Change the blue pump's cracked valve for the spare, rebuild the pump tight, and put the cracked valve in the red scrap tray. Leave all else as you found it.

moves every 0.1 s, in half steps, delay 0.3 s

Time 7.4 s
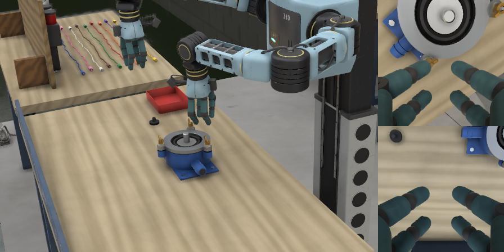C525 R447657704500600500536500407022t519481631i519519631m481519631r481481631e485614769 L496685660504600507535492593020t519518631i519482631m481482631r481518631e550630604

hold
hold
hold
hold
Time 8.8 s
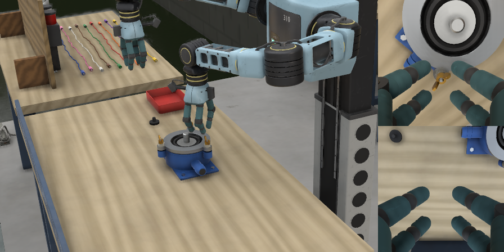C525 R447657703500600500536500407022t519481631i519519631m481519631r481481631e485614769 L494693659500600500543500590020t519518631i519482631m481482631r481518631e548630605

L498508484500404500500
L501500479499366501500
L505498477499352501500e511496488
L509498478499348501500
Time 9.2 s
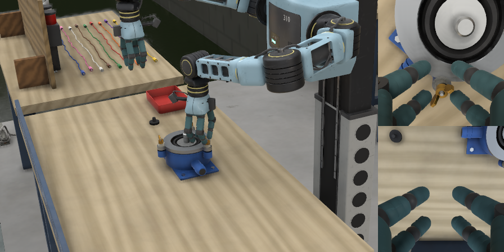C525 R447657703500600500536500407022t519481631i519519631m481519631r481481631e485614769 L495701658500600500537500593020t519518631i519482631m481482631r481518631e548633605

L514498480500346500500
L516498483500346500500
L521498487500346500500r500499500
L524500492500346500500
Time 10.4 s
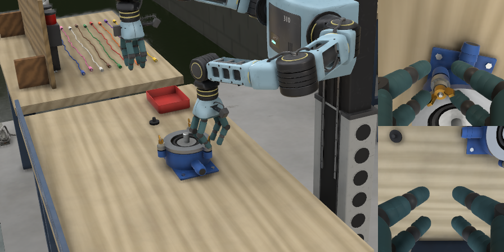C525 R447657703500600500536500407022t519481631i519519631m481519631r481481631e485615769 L502701653500600500421500439020t519518631i519482631m481481631r481518631e555634600

L500482494500542500500e501488499
L494478483500614500500m500502499e503482497
L488478481500644500500
L485484483500652500500m500500499r500500501
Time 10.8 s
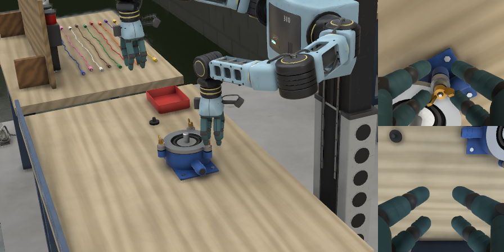C525 R447657703500600500536500407022t519481631i519519631m481519631r481481631e485615769 L503700656500600500484500401020t519518631i519482631m481481632r481518631e555635600

L481490488500654500500m500499500
L479494494500654500500
L479498499500654500500
L477498504499654501500e482498510
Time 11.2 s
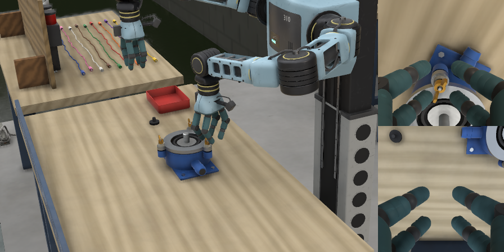C525 R447657703500600500536500407022t519481631i519519631m481519631r481481631e485614769 L502697653500600500422500437020t519518631i519482631m481483631r481518630e556633600

L480498509500654503500e483494515
L482498513500654503500
L486498517501654501500
L489498520500654500500
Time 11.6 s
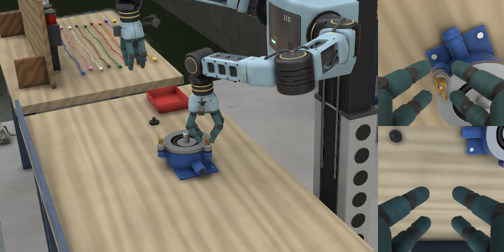C525 R447657703500600500536500407022t519481631i519519631m481519631r481481631e485614769 L498697652501600500402501522020t519518631i519482631m481482631r481518631e554633601

L495500523500654500500
L499508524500652500500
L504516523501644501500
L503522517501604501500
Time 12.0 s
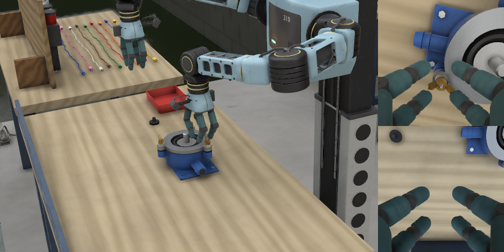C525 R447657703500600500536500407022t519481631i519519631m481519631r481481631e485614769 L495696655500600500467501594020t519518631i519482631m481482631r481518631e550632604

L503522508501548501500e494502503
L501516496500470500500e497500503
L500506486500406500500
L501502479500366500500
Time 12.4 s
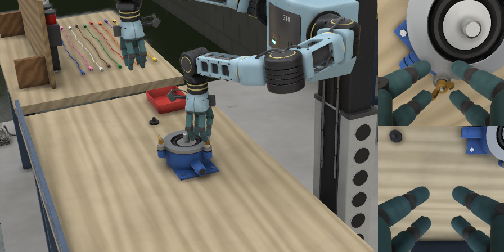C525 R447657703500600500536500407022t519481631i519519631m481519631r481481631e485614769 L494699659500600500540500592020t519518631i519482631m481482631r481518631e548634605

L505500477500350500500
L509500476500348500500
L514498480500346500500
L516498483499346499500r500500499
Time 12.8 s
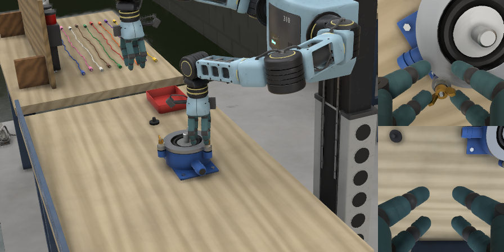C525 R447657703500600500536500407022t519481631i519519631m481519631r481481631e485615769 L494701656500600500490500600020t519518631i519482631m481482631r481518631e550634604

L521498487499346499500
L524500492499346499500e517500488
L525498496499346499500e517500488
L526498502500346500500e510496493
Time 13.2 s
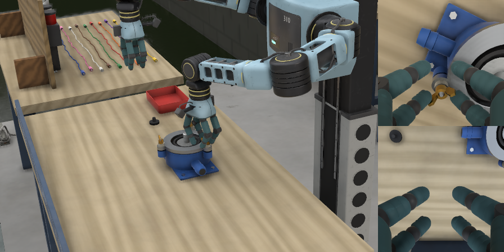C525 R447657703500600500536500407022t519481631i519519631m481519631r481481631e485615769 L496701653500600500416500555020t519518631i519482631m481482631r481518631e553635602

L524500506500346500500
L522498512500346500500r500499500
L520498516499346499500
L516498521500346497500m500501500
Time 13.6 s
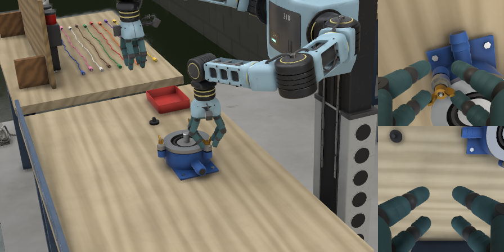C525 R447657703500600500536500407022t519481631i519519631m481519631r481481631e485614769 L500701652500600500402500479020t519518631i519482631m481482631r481518631e555635600

L512498522501356499500
L506498517500396500500m500502500
L505500510500444500500
hold
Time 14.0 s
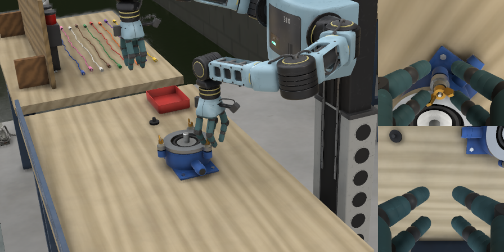C525 R447657703500600500536500407022t519481631i519519631m481519631r481481631e485615769 L503700655500600500455500411020t519518631i519482631m481481631r481518631e556636600

hold
Lm500502499
hold
hold
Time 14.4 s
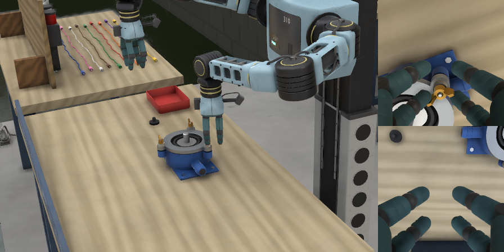C525 R447657703500600500536500407022t519481631i519519631m481519631r481481631e485615769 L504700657500600500499500400020t519518631i519482631m481481631r481518631e555636600

Lr500499501
Lm500502500
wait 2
L501490490500550500500
L499484483500600500500r500499499
L494478478500638500500
L491478480500648500500m500499500r500500499
L484482485500652500500r500501500
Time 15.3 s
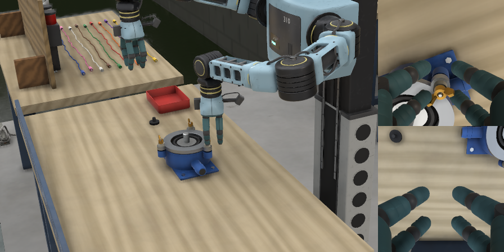C525 R447657703500600500536500407022t519481631i519519631m481519631r481481631e485615769 L504700656500600500494500400020t519518631i519482631m481482631r481518632e555636600

L481488488500654500500e492490503
L479494494500654500500e487492507
L479498499501654501500e486494509
L479500505501654501500
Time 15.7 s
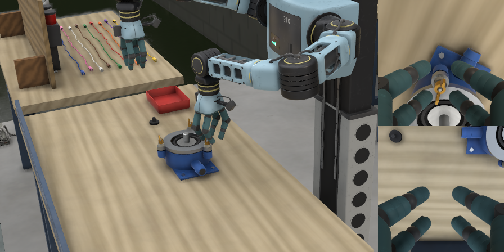C525 R447657703500600500536500407022t519481631i519519631m481519631r481481631e485615769 L502697652501600500416501446020t519518631i519482631m481482631r481517631e556635600

L479500508500654503500
L482498513500654503500
L485498519500654503500
L489498520500654500500
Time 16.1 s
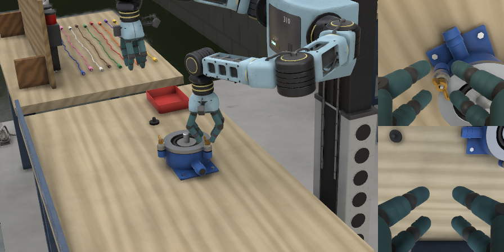C525 R447657703500600500536500407022t519481631i519519631m481519631r481481631e485615769 L498696652501600500405501532020t519518631i519482631m481482631r481518631e553634601

L494500524500654500500
L499508524500652500500e483496512
L505516524501644501500
L505520515501604501500
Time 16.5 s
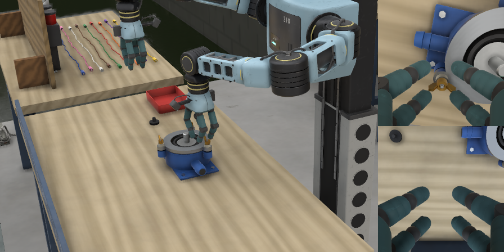C525 R447657703500600500536500407022t519481631i519519631m481519631r481481631e485615769 L495696655500600500456500590020t519518631i519482631m481482631r481518631e551634603

L504522507501548501500
L501516496500470500500
L500508486500406500500
L501502479500366500500
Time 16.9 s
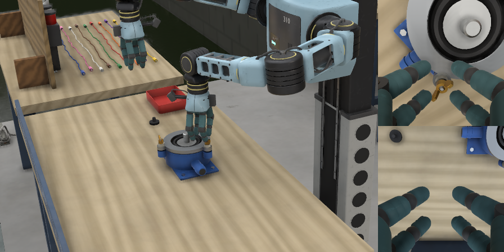C525 R447657703500600500536500407022t519481631i519519631m481519631r481481631e485615769 L495699658500600500540500592020t519518631i519482631m481482631r481518631e549635605

L503498476499350501500
L508498477500348500500
L514498480500346500500
L518500484500346500500e518500487
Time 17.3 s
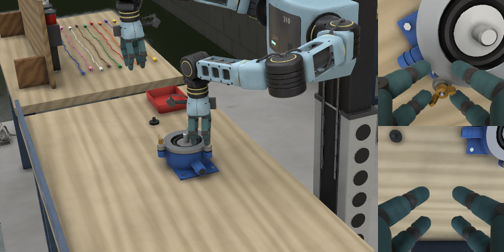C525 R447657703500600500536500407022t519481631i519519631m481519631r481481631e485615769 L494701656500600500490500600020t519518631i519482631m481482631r481518631e550636604

L521500487499346499500e515496487
L522498491499346499500
L524498495499346499500
L526496502500346500500r500499500
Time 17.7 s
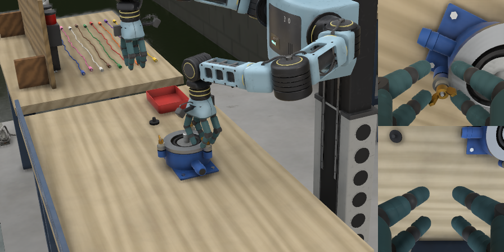C525 R447657703500600500536500407022t519481631i519519631m481519631r481481631e485615769 L497700653500600500416500555020t519518631i519482631m481482631r481519631e553636601

L526498505500346500500
L523498511500346500500
L520500516501346499500r500499499
L516500521501346499500e495502506
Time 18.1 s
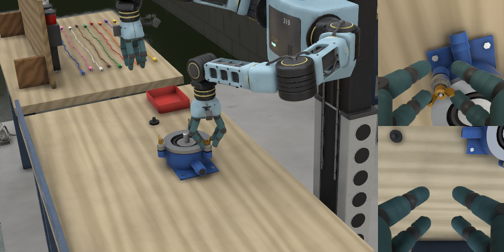C525 R447657704500600500536500407022t519481631i519519631m481519631r481481631e485616769 L500700652500600500402500479020t519518631i519482631m481482631r481518631e555637600

L512498519501364499500
L506490508500446500500
L500484494500542500500
L494478483500614500500m500502499
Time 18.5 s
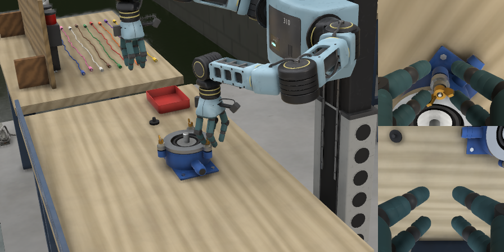C525 R447657703500600500536500407022t519481631i519519631m481519631r481481631e485614769 L503700655500600500465500406020t519518631i519482631m481481631r481518631e556638600

L490478482500644500500m500501499r500500501
L485482483500652500500
L481488488499654501500
L480494492499654501500
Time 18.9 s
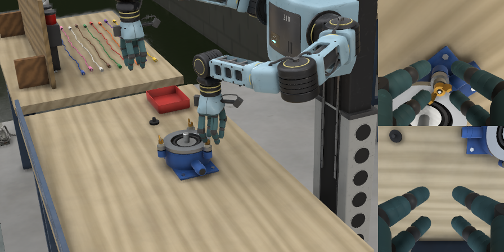C525 R447657703500600500536500407022t519481631i519519631m481519631r481481631e485614769 L503698654500600500457501410020t519518631i519482631m481482631r481517630e556637599

L479498499499654501500m500500501
L479498505500654500500e479492513
L480498509500654500500
L482498513500654500500
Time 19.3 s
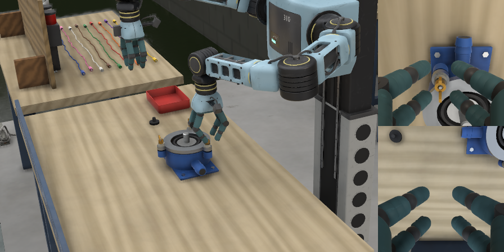C525 R447657703500600500536500407022t519481631i519519631m481519631r481481631e485614769 L499696652500600500401500488020t519518631i519482631m481482631r481518632e555636600

L485498516501654501500
L489498520501652501500
L494500524501652501500
L499508524500654503500
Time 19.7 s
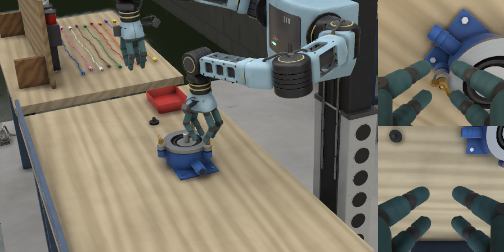C525 R447657703500600500536500407022t519481631i519519631m481519631r481481631e485615769 L496696653501600499429501570020t519518631i519482631m481482631r481518632e552635603

L504516523501646501500e488502510
L505522515500604500500
L503522508500548500500
L501516496500470500500
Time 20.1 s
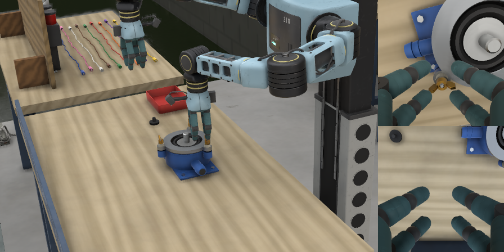C525 R447657703500600500536500407022t519481631i519519631m481519631r481481631e485615769 L494697657500600500510500599020t519518631i519482631m481482631r481518632e549636604

L500508486500406500500
L501500479500366500500
L505498477500350500500
L511498477499348501500r500500499
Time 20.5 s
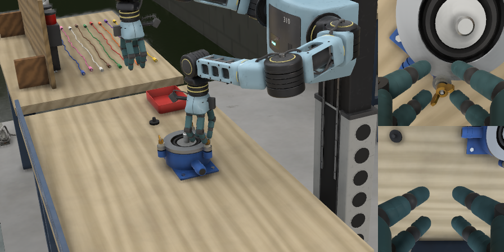C525 R447657703500600500536500407022t519481631i519519631m481519631r481481631e485615769 L495700658500600500537500593020t519518631i519482631m481482631r481518632e549636605

L514498480499346501500m500500499
L516498483500346500500e518502487
L521498487500346500500e518500487
L522500491500346500500e517500488
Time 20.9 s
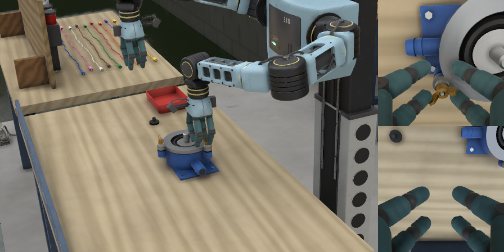C525 R447657703500600500536500407022t519481631i519519631m481519631r481481631e485615769 L495700654500600500448500586020t519518631i519482631m481482632r481519631e552637602

L525500496499346499500e515504490
L526500502500346497500e508500494
L526498505500346497500r500499500e507504496
L523498511500346500500e506506497
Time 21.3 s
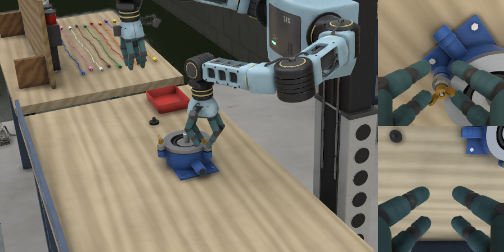C525 R447657703500600500536500407022t519481631i519519631m481519631r481481631e485615769 L498700652500600500403500524020t519518631i519482631m481482631r481519631e554637601

L520498516500346500500e499504501
L516500521500346500500e496508504
L512500522501354499500e492508506
L508498515501396499500m500501500
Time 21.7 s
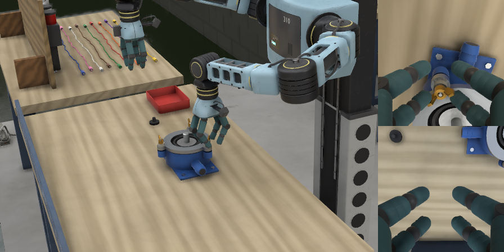C525 R447657703500600500536500407022t519481631i519519631m481519631r481481631e485615769 L502700653500600500428500431020t519518631i519482631m481482631r481518631e556638599

L505500510500444500500
Lm500501501
hold
hold
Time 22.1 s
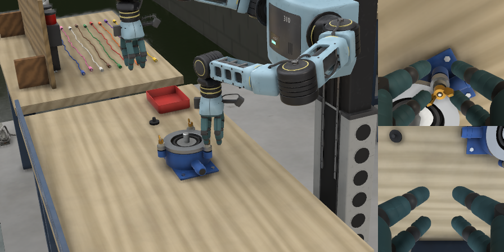C525 R447657703500600500536500407022t519481631i519519631m481519631r481481631e485615769 L504700656500600500491500400020t519518631i519482631m481481631r481518631e556639600

Lm500501500
L501494496500528500500
L500486489500574500500
L495480482500618500500m500501499
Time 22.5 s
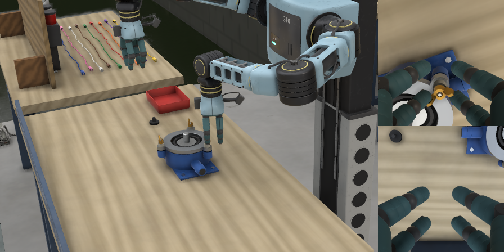C525 R447657703500600500536500407022t519481631i519519631m481519631r481481631e485615769 L504700657500600500500500400020t519518631i519482631m481482632r481518631e555639600

L492478479500642500500
L487482482500652500500
L483486486500654500500m500499500
L480492492500654500500e487488507
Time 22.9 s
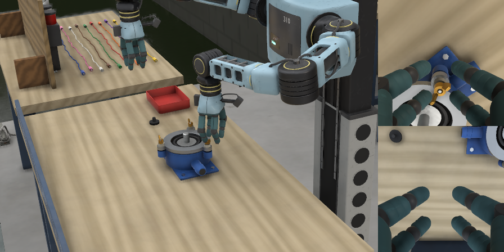C525 R447657703500600500536500407022t519481631i519519631m481519631r481481631e485615769 L503698655500600500457500410020t519518631i519482631m481483631r481518631e556638600

L479496496499654501500
L479498499499654501500
L479498505500654503500
L482498510501654501500
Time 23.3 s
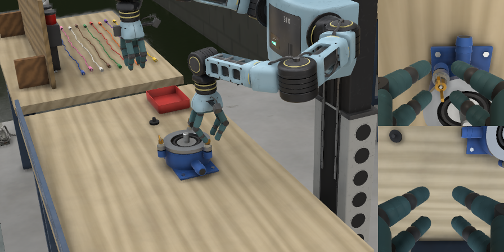C525 R447657703500600500536500407022t519481631i519519631m481519631r481481631e485615769 L500696652501600500403501477020t519518631i519482631m481482631r481518631e556637600

L482498516501652501500
L486498520500652500500
L491500522499654501500e479492516
L497504524499654501500
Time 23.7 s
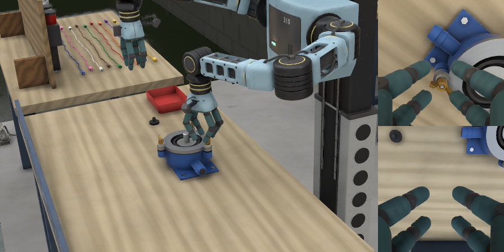C525 R447657703500600500536500407022t519481631i519519631m481519631r481481631e485615769 L496696653500600500422500562020t519518631i519482631m481482631r481518631e553636601

L502512524501654501500
L505518521500626500500
L505522513500578500500
L503520503500508500500
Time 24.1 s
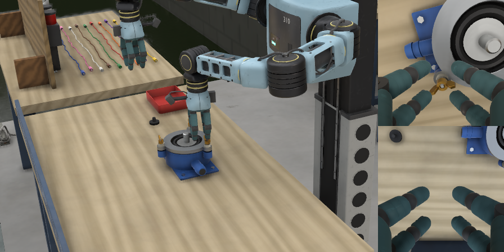C525 R447657703500600500536500407022t519481631i519519631m481519631r481481631e485615769 L494696657500600499499501600020t519518631i519482631m481482631r481518631e550635604

L501512490501436501500
L501504482501384501500
L502498477500356500500
L506498476500348500500
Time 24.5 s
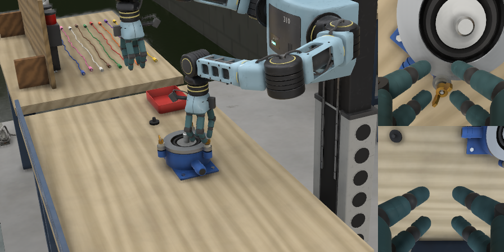C525 R447657703500600500536500407022t519481631i519519631m481519631r481481631e485615769 L495700658500600499531500595020t519518631i519482631m481482631r481518631e549637605

L511500477500346500500
L515500481500346500500e518502487
L519498485500346500500e518500487
L522498488499346499500e517500488
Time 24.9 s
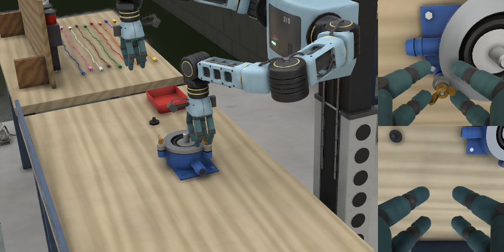C525 R447657703500600500536500407022t519481631i519519631m481519631r481481631e485615769 L495700655500600500458500591020t519518631i519482631m481482631r481518631e551638603

L524500492499346499500e517504488
L525498499499346499500e510500493
L527500503500346500500
L524498509500346500500r500501500
